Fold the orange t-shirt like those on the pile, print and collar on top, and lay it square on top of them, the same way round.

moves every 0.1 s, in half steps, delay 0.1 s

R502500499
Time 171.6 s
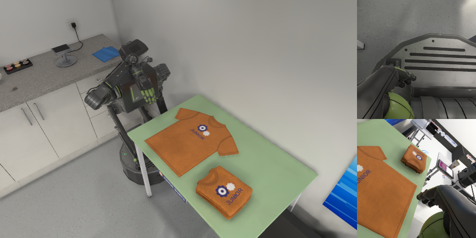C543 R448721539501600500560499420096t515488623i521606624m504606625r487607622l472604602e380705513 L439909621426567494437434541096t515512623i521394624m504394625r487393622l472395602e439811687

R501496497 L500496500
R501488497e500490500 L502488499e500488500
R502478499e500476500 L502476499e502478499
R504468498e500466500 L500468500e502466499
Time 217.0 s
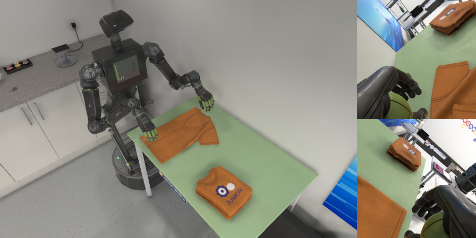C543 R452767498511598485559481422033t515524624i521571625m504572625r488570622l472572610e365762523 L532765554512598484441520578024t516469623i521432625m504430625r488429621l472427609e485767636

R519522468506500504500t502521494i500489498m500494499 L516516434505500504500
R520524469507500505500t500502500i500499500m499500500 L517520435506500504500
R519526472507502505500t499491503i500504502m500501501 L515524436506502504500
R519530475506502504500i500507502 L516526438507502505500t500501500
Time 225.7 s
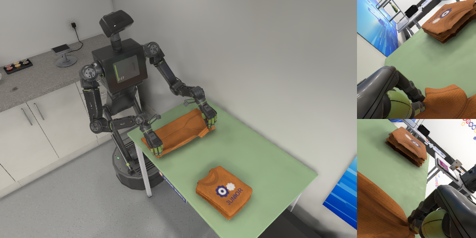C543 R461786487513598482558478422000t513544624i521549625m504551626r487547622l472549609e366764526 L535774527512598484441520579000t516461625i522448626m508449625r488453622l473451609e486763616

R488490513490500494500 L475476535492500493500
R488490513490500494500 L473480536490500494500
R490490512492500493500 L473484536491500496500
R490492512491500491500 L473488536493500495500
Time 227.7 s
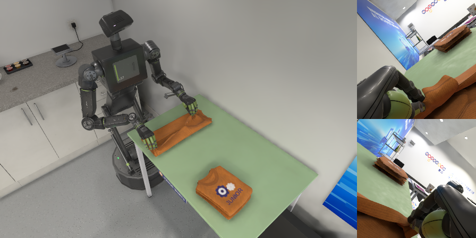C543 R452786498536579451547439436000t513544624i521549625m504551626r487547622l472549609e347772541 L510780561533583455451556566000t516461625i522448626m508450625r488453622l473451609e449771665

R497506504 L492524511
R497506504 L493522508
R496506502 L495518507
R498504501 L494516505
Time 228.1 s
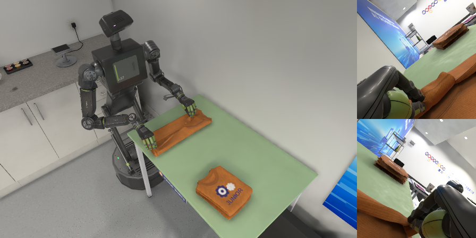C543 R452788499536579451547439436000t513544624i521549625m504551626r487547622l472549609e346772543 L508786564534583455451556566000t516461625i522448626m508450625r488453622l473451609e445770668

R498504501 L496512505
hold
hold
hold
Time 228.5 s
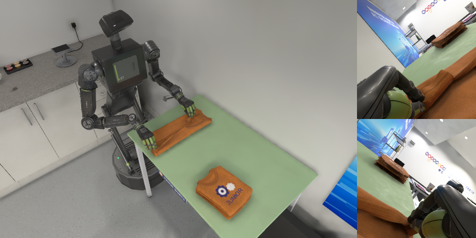C543 R452789499536579451547439436000t513544624i521549625m504551626r487547622l472549609e346772543 L508788565534583455451556566000t516461625i522448626m508450625r488453622l473451609e443769669

hold
hold
R499500498 L501500497
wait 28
L502500495
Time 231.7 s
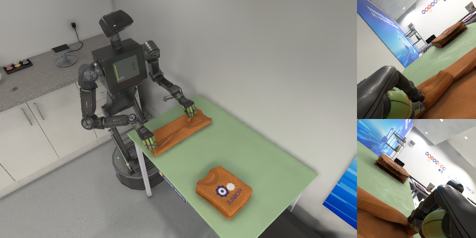C543 R452789499536579451547439436000t513544624i521549625m504551626r487547622l472549609e346772543 L508788564534583455451556566000t516461625i522448626m508450625r488453622l473451609e443769668

L506502490
L507502487497500499500
L508502489
L504502494
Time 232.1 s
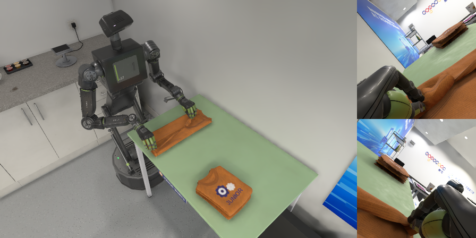C543 R452789499536579451547439436000t513544624i521549625m504551626r487547622l472549609e346772543 L509789562534582454451557566000t516461625i522448626m508450625r488453622l473451609e444770667

hold
R500498500
hold
L500498500
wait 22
Rt506529484i498485493m501493495r499506501l499505501 Lt504466482i498517492m497507496r499495501l498495501
Rt503503497i500505500m500511500r499514501l498514502 Lt501494496i500497499m496490500r499482502l497484502
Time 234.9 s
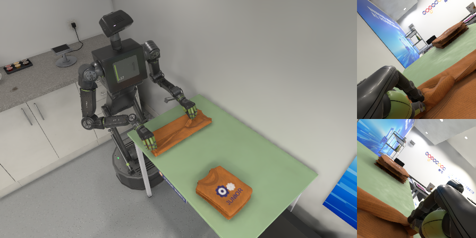C543 R452789499536579451547439436000t513544624i521549625m504551626r487547622l472549609e346772543 L510789562534582454451557566000t516461625i522448626m508450625r488453622l473451609e445770666

Rt502477501i500525501m500526501r499528500l499526501 Lt500519500i501478500m497476501r498472501l499472500
Rt502471502i501527500m500522500r500522500l501526499 Lt500526500i501478500m498473501r501478500l501475499
Rt502469502i499523499m501516499r501513499 Lt500528501i500478499m499479500r502489498
Rt500485500m500507499r501508499 Lt500513500i499490499m500492499r501493499l502493499
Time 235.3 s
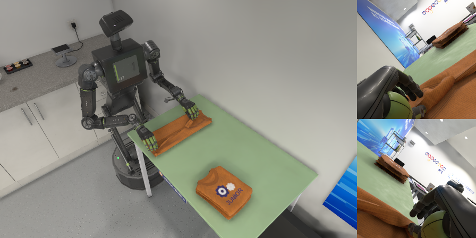C543 R452789499536579451547439436025t515530624i522568626m504572627r486570622l471572611e346772543 L510789562534582454451557566026t515472625i522432626m504430626r486429623l471427610e445770666

Rt500495499i499503499m500503499
hold
Rt500501500r500502500 Lt500499500
hold
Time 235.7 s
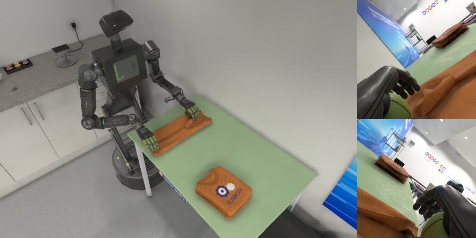C543 R452789499536579451547439436047t515516624i521578625m504578625r487578622l472580609e346772543 L510789562534582454451557566047t515484625i521422625m504422625r487422622l473420609e445770666

hold
L500496500
R498496501 L498496501
L498496501
R497496504 L497494504
R495492507 L494492505
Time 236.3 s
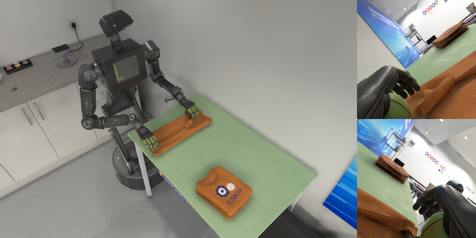C543 R451789499536579451547439436047t515516624i521578625m504578625r487578622l472580609e346772543 L510788562534582454451557566047t515484625i521422625m504422625r487422622l473420609e445770666

R491490509 L491490509
R490488512 L490488512
R489484514 L489482514
R489476514 L489478514
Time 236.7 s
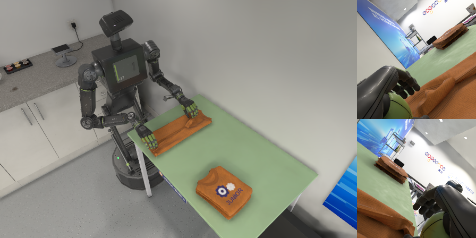C543 R450786501536579451547439436047t515516624i521578625m504578625r487578622l472580609e344772544 L508786564534582454451557566047t515484625i521422625m504422625r487422622l473420609e444769668

R490470512e492496493 L490470512
R493464508 L493464508
R493458508505500502500 L498460501506500504500
R487452509511500508500 L503460496513500507500
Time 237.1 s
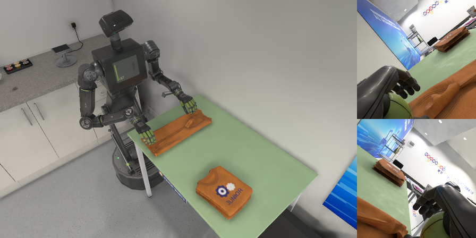C543 R448779504536580451547440436047t515516624i521578625m504578625r487578622l472580609e343771543 L506779567534582454451557566047t515484625i521422625m504422625r487422622l473420609e443768671

R484450508514498511500 L504458495514500511500
R483452506517498512500 L504456495518500513500
R484452504518500513500 L508456489518500513500
R485456501518500513500 L512458483518500513500
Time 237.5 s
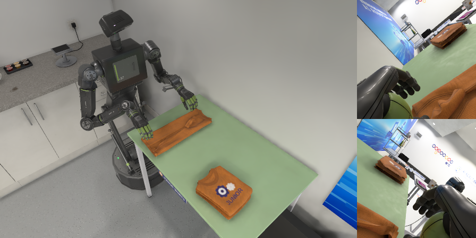C543 R444769506530587461552451430047t515516624i521578625m504578625r487578622l472580609e346771539 L507770566527590465447544572047t515484625i521422625m504422625r487422622l473420609e454770666

R486462498515500512500e533490468 L515460477518500513500
R487468497514500511500 L517466476515500512500
R490480498511500508500 L510478484510500506500
L502490495
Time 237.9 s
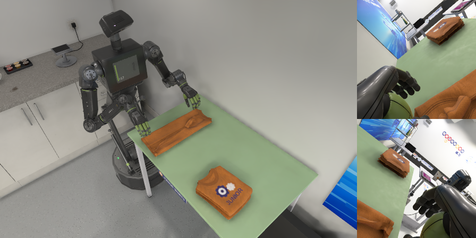C543 R441762506522593472555464425047t515516624i521578625m504578625r487578622l472580609e353769533 L510763561518595475443530577047t515484625i521422625m504422625r487422622l473420609e471771651

hold
L497498504500500500500
hold
Rt500496500i500504500m500504500r500504500l501505500 L500498500t500504500i500497500m500497500r500496500l500496500
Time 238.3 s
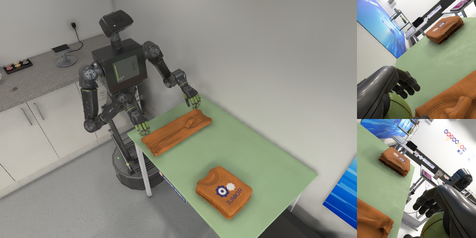C543 R441762506521594473556466424047t515516624i521578625m504578625r487578622l472580609e354768533 L510763561518596476443530577047t515484625i521422625m504422625r487422622l473420609e473771649

R503504496504500503500t500487500i500513500m500513500r500513500l501512499 L500502496504500503500t500513500i500487500m500487500r500487500l500489499
R508510494508500507500 L497506490508500507500t500513500
R514518488515500512500 L496512484514500511500
R518528486522500516500m500503500l500502499 L497520481519500515500
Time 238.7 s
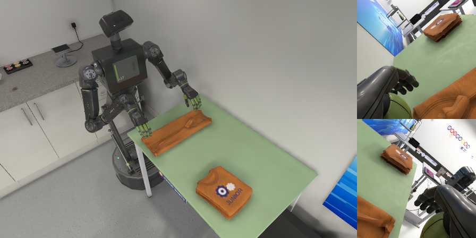C543 R442764505517596477557471423069t515505624i521590625m504589625r487590622l473591608e356768532 L510764560514597481442524578070t515495625i521411625m504411625r487410622l472410609e474771647

R520534486522500518500 L496526479520500517500l500498500
R520536486522500516500 L495528482522500516500
R518540486523500515500 L494532483521500514500
R516540487524500517500l500501500 L493534486521500514500
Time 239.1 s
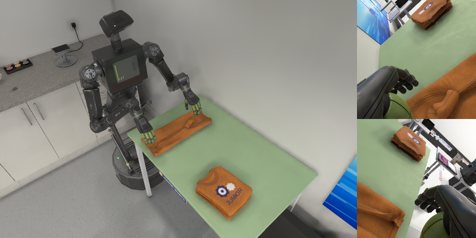C543 R446772502504600494559493420073t515503624i521591625m504591625r487591622l473592608e364767530 L509771556502600497441504580073t515497624i521409625m504409625r487409622l473409608e479770637

R516542487522500518500 L494540488522500516500
R516546487522500516500e525484483 L495544489519500515500
R515542490518500513500e516480474 L494540492515500512500
R509532491513500509500e510484479 L495530494513500509500
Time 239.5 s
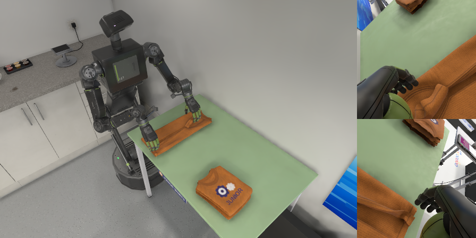C543 R450782500491599512559515421073t515503624i521591625m504591625r487591622l473593608e371764528 L508780554491599512441485579073t515497624i521409625m504409625r487409622l473409609e481769630

R503518496509500504500 L495518498507500505500
hold
R499498503 L499498503500500500500
hold
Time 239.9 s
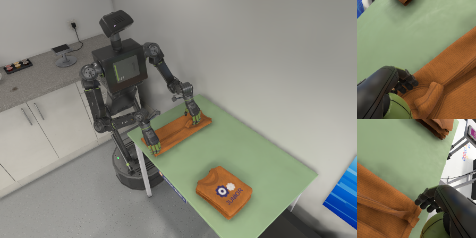C543 R451786499488598517558521422073t515503624i521591625m504591625r487591622l473593608e373762525 L507784554487598517442479579073t515497624i521409625m504409625r487409622l473409609e481769628

hold
R498502501 L496502502
R495506503 L495508503
R492510506498502501500 L493512508
